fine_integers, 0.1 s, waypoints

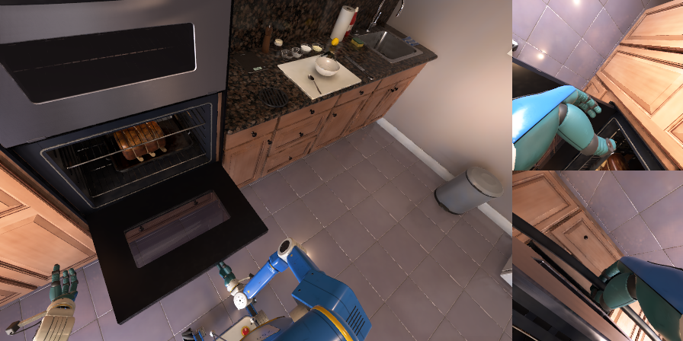R 469 -80 595, 86 11 50, 50 6 -86, 0, tips 16 51 120, 21 61 126, 5 52 123. L 649 412 859, 99 -14 -1, 1 -2 100, 57, tips 15 -11 124, 21 -82 125, 4 -83 125. Base. Camera 228 88 1779, 39 -43 -81, -56 -81 16
46866,-8048,59527,-8541,7440,-13020,0,1648,5067,11960,2081,6057,12571,513,5238,12312,64853,41214,85881,12912,11006,11164,5654,1540,-1130,12437,2106,-8249,12527,424,-8319,12520,0,0,0

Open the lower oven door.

46567,-8075,59430,-8732,7569,-12877,0,1521,4511,11974,2075,6247,12462,514,5665,12322,65203,40212,85509,12690,11067,11034,5641,1541,-1049,12448,2103,-8302,12535,417,-8369,12540,-71,-4,1
